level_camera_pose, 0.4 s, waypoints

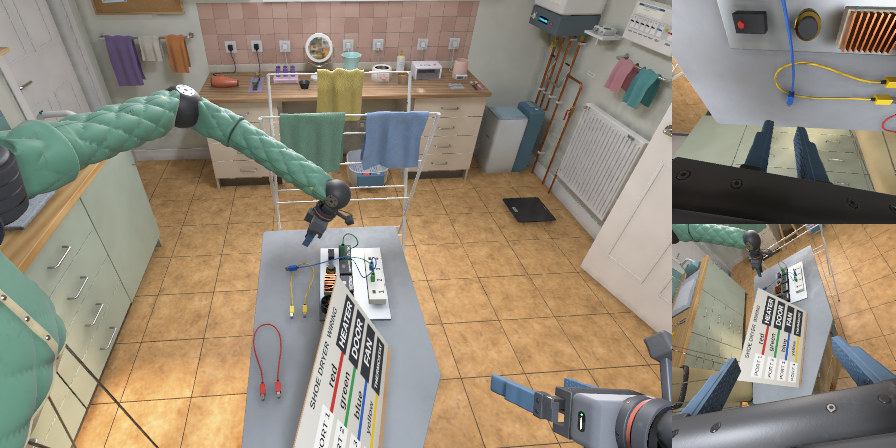R 262 478 260, -32 64 70, 94 31 14, 110. L -86 843 961, -43 90 7, -18 0 -98, 26. Base. Camera 1837, 0 63 78, 100 -1 0
R566620315468564570594531514110 L478711490457590507482500402026 B500500500

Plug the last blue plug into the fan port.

R565619315468564570594531514110 L469731490449586503494500400026
